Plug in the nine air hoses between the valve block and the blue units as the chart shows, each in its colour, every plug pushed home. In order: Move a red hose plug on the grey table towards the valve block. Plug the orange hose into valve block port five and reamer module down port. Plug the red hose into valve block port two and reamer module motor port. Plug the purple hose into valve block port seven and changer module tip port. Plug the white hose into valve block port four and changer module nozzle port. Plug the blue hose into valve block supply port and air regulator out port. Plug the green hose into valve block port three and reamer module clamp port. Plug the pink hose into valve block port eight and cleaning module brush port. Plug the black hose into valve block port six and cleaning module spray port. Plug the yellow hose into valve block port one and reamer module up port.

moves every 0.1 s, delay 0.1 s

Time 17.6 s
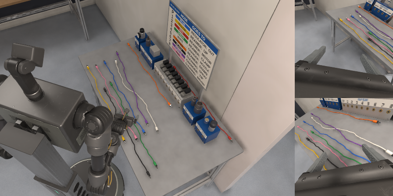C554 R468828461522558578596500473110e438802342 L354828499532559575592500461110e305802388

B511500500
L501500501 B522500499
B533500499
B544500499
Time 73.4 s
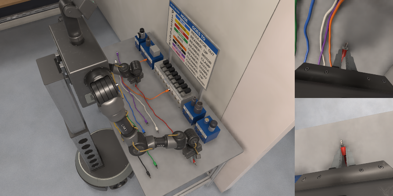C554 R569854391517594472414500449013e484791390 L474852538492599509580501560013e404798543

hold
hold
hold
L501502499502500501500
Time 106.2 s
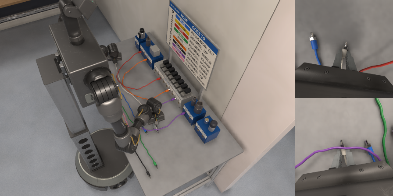C554 R513854447509596475406500466013e471795394 L433854597497595531599500510014e364794548

R492473516500498500500 L487472488500501500500
R497469498500497499500 L478473476500502500500
R504471478500496499500 L472478463499503500500
R511480461500495499500 L473485453499504499500e459484483
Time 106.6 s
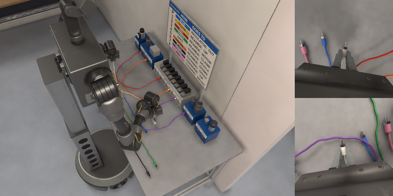C554 R510844451512596475408501462013e476794391 L427843590498595530600500507014e355792539

R515488453500494499500 L478490448499505499500e457479496
R519493449500491498500 L489493446498507499500e466480514
R522494450500489497500 L501495446497508499500
R525495454500486497500 L512497447496510499500
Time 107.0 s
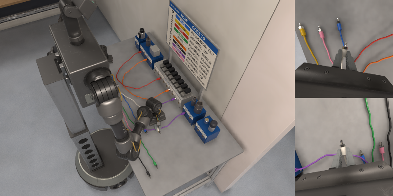C554 R517839432516596477412503452013e470790376 L420838569502596529600498500014e342784545

R525496460501484496500 L521497450496512499500
R522497471501482496500 L528498456495514499500
R518498482501481496500 L532498464496514499500
R516498494501480496500 L533499473496514499500
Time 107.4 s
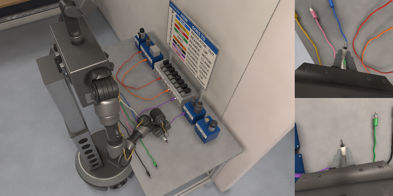C554 R525837418523596483423507436013e461790372 L427837552507597524599497485014e346786547

R514499502501480497500 L534500479497515499500
R512500509501480497500 L535501481497515499500
R511500512501480498500 L536500484498514499500
R511500515500480499500 L538499484498514499500
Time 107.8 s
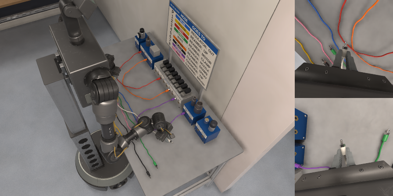C554 R531837418531595492444511418013e449795384 L440837543512598518594495466014e358793541

R510501517500480499500 L539500485499514499500
R511501518500480499500 L541500486500514499500
R510500520500480500500 L543500487500514499500
R511500521499480501500 L544500487500514498500
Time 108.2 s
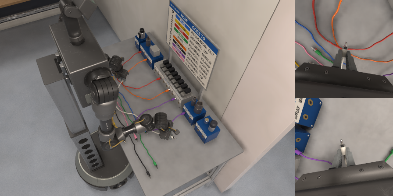C554 R536837425533594503473513404013e444799408 L459837536517598513584493446014e376798536

R511500521498480501500 L545500486501514498500
R511500522498480501500 L547500484501513498500
R512500522498480501500 L549500484501513498500
R512500523498481501500 L550500483501513497500
